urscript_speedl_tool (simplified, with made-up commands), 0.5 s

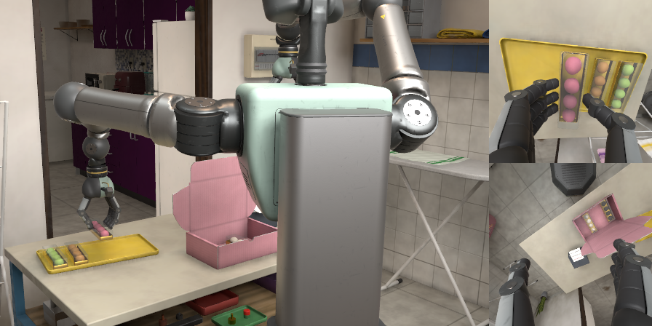R 130 180 1685, 0 100 0, -98 0 -18, 126, tips 0 -75 145, 23 74 147, 0 74 147, -23 74 147. L -429 531 1606, 0 100 0, -85 0 -53, 35, tips 0 27 145, 23 -26 146, 0 -26 146, -23 -26 146. Base. Camera 1484, 0 21 98, 100 -1 0

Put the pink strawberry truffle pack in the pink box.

right: speedl(in_tool([0.001, 0.000, 0.000, 0.00, 0.00, 0.00]), a=5)
right: rq_move(0)
right: set_thumb([0.000, 0.000, 0.000])
right: set_index([0.000, 0.000, 0.000])
right: set_middle([0.000, 0.000, 0.000])
right: set_ring([0.000, 0.000, 0.000])
left: speedl(in_tool([0.204, -0.099, -0.031, -0.01, 0.00, -0.05]), a=5)
left: rq_move(213)
left: set_thumb([0.000, 0.000, 0.000])
left: set_index([0.000, 0.000, 0.000])
left: set_middle([0.000, 0.000, 0.000])
left: set_ring([0.000, 0.000, 0.000])
set_base([0.000, 0.000, 0.000])
